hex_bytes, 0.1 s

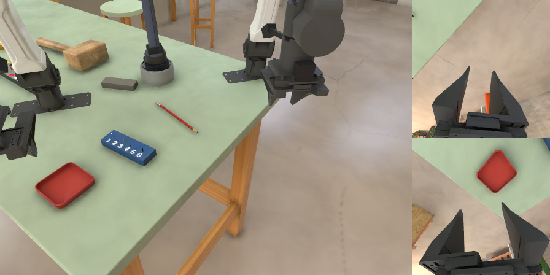R -314 323 317, 4 100 -6, 94 -1 33, 75. L 157 328 486, 3 100 -9, 100 -3 6, 43. Camera 451, 1 67 75, 100 -1 0

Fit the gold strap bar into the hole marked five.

8008008008008008000007F96F280A80E7CF87781B
